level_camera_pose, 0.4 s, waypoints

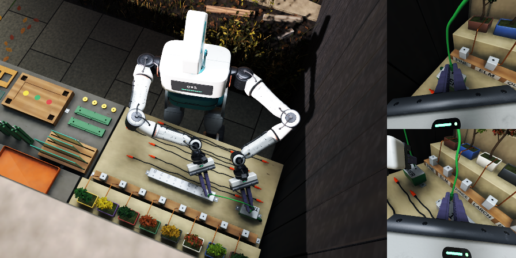R 97 1705 388, 26 56 -78, -95 -1 -32, 11. L 296 1696 313, 26 56 -79, -95 0 -32, 11. Base. Camera 1793, 1 92 39, 100 -2 0
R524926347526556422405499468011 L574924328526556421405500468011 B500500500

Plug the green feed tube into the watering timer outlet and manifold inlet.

R524928347526556422405500468000 L574924328526556421405500469000
